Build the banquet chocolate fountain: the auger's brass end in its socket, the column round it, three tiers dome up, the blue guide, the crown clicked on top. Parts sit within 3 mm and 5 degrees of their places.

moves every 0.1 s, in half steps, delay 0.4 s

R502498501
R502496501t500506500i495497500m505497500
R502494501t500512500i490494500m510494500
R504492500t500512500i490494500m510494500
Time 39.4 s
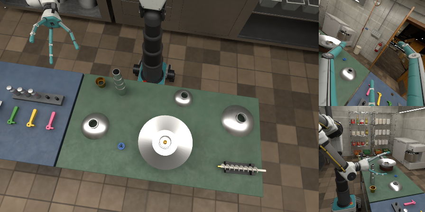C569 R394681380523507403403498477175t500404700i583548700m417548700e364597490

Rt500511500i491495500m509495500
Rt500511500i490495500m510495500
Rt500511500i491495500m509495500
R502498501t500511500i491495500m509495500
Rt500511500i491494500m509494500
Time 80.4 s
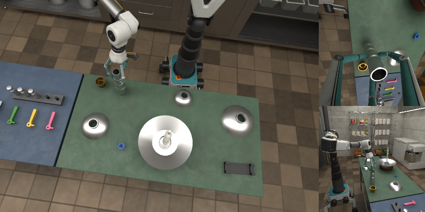C569 R456732378487598482445478420040t500477699i524514699m477514699e425647472

R514352476500496500500
R520352461500494500500
R525358443500494500500m529485489
R529364430500492500500e510524381
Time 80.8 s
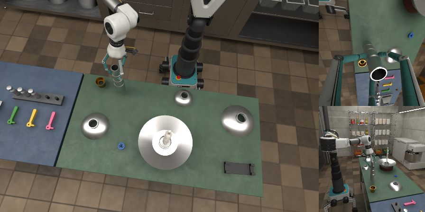C569 R456719377487597482445478420040t500477699i524514699m476513699e425646473

R535372419502490501500
R538376412502490501500
R544380408502490501500e537488362
R549386408500490500500e543460375
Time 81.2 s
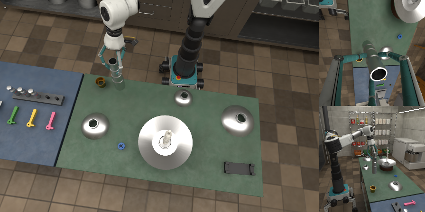C569 R459697370488597481447478418040t500477699i524514699m476513699e425649464

R553388407499488502500
R558390407499488502500
R565396405499488502500m530486489e558402411
R570402403500488500500e559388429
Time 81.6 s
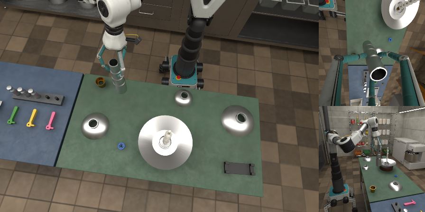C569 R464679356490598482452479415040t500477699i524514699m476514699e430651441

R576406404497488501500e567378437
R580410405497488501500e575384442
R587418404497488501500e589384441
R592426402498488499500e598392445
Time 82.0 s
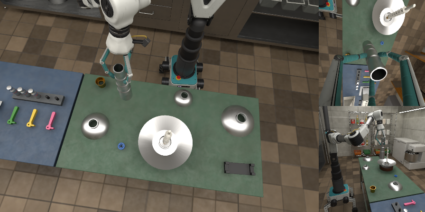C569 R473663340491598482458480412040t500477699i524514699m477514699e438641422

R598432404498488499500e610410437
R603440406498488499500e620434428
R610452407497488501500e625460426
R615462409497490501500e634474425
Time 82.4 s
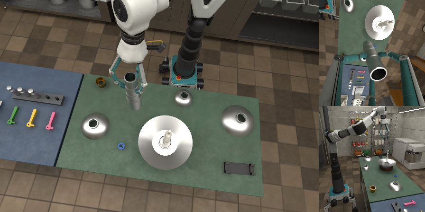C569 R486651324492598482464480409040t500477699i524514699m477514699e451622412

R617474416497490501500e636482430
R610482426498490499500e633490440
R587500447e600500457
R559512466
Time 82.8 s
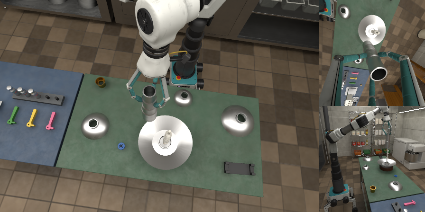C569 R500643311494598482469481407040t500477699i524514699m477514699e470609401

R530514484497498501500
hold
hold
Rt500520494
